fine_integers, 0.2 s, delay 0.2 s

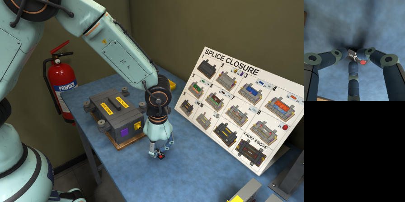R 395 -234 21, 0 0 -100, 0 -100 0, 18, tips 0 -21 146, 13 5 146, -14 6 146. Base. Camera 121 -600 581, 46 66 -60, 81 -59 -2
39517,-23373,2079,-31372,48,39,1803,0,-2136,14610,1316,524,14572,-1428,608,14636,0,0,0

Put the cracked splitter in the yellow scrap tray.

39890,-22911,5705,-31330,-1595,51,304,0,-2135,14612,594,476,14284,-678,499,14351,-11,-6,0
